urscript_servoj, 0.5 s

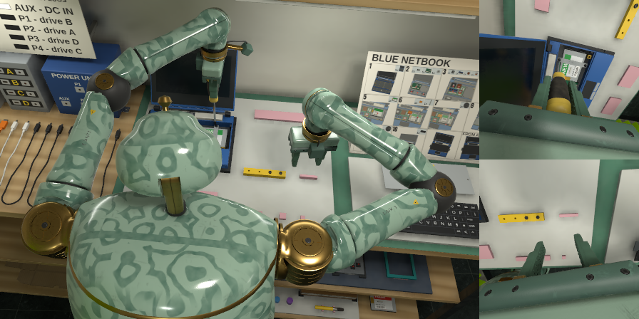R joints 105 65 -71 129 147 -129 102, 419 -268 971, 6 2 -100, 17 -98 -1, 52. L joints 123 -3 -95 49 148 -121 3, 602 -9 1020, 1 0 -100, -100 1 -1, 29. Torso joints 208. Base. Camera -246 -124 1842, 60 3 -80, 8 -100 3
servoj([1.8335, 1.1276, -1.2353, 2.2438, 2.5629, -2.2568, 1.7753]) # right
rq_move(135) # right
servoj([2.1398, -0.0487, -1.6500, 0.8523, 2.5908, -2.1144, 0.0521]) # left
rq_move(188) # left
set_torso([0.208])
set_base([0.000, 0.000, 0.0000])

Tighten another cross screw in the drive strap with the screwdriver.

servoj([1.8321, 1.1271, -1.2353, 2.2417, 2.5615, -2.2567, 1.7735]) # right
servoj([2.1249, -0.0464, -1.6506, 0.8644, 2.5705, -2.0966, 0.0497]) # left
rq_move(254) # left
set_base([0.000, 0.000, 0.0004])
